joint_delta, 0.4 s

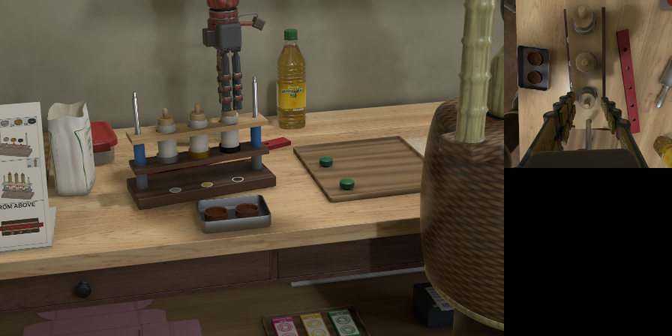R joints -27 34 26 72 0 47 -56, 637 309 214, 0 -1 -100, 99 -12 0, 49. Torso joints 329. Camera -885 1020 742, 82 -42 -39, -46 -89 -3

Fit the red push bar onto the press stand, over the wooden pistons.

R520522462452500568480507
